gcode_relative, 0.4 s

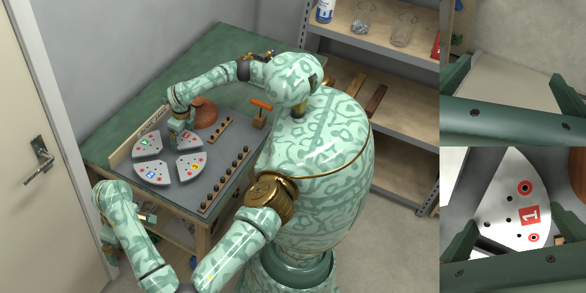R 512 -92 46, 0 0 -100, -13 -99 0, 98. L 422 420 168, -1 0 -100, -1 100 0, 110. Base. Camera -15 859 1178, 25 -63 -74, -92 -39 2

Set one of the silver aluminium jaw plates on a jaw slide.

T1 G91 G1 X-6.9 Y-13.4 Z46.0 A0.1 B0.0 C-4.8 S88.2
